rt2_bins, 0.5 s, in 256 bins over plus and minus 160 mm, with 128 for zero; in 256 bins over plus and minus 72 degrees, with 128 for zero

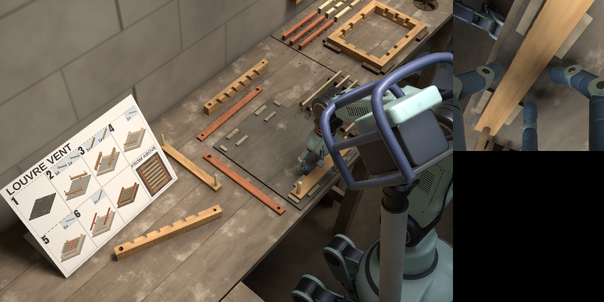R 278 -35 37, -3 1 -100, 100 -5 -3, 56, tips 0 -40 147, 28 19 146, -28 19 145. Base. Camera -83 853 1260, 39 -49 -78, -78 -63 0

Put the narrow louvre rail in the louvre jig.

0 201 148 158 129 128 163 136 128 130 128 129 128 128 127 128 128 128 128 128
